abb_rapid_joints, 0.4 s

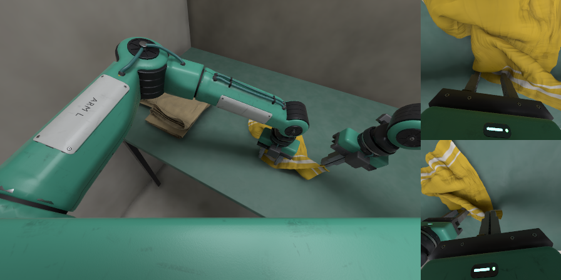R joints 111 94 -117 140 87 -73 76, 360 -353 892, 14 21 -97, -49 -83 -25, 2. L joints 92 -13 -107 88 93 -72 70, 416 -211 814, 1 0 -100, -51 -86 0, 47. Torso joints 565. Base. Head 0 55. Camera 124 -1 1346, 57 0 -82, 0 -100 0
T_ROB_R: MoveAbsJ [111.5,94.5,-117.4,140.4,87.2,-73.1,76.3], vmax, fine, tool0;
T_ROB_R: g_MoveTo 1.7;
T_ROB_L: MoveAbsJ [92.3,-13.0,-107.5,87.8,92.6,-72.1,69.5], vmax, fine, tool0;
T_ROB_L: g_MoveTo 47.0;
Set_torso [564.6];
Set_base [0.0,0.0,0.0];
Set_head [-0.1,55.0];

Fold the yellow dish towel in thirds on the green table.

T_ROB_R: MoveAbsJ [111.5,94.5,-117.4,140.3,87.3,-73.1,76.3], vmax, fine, tool0;
T_ROB_R: g_MoveTo 0.0;
T_ROB_L: MoveAbsJ [91.9,-13.2,-107.7,87.3,92.5,-71.9,69.3], vmax, fine, tool0;
T_ROB_L: g_MoveTo 31.9;
Set_base [-0.1,-0.1,0.0];
Set_head [-0.1,55.1];
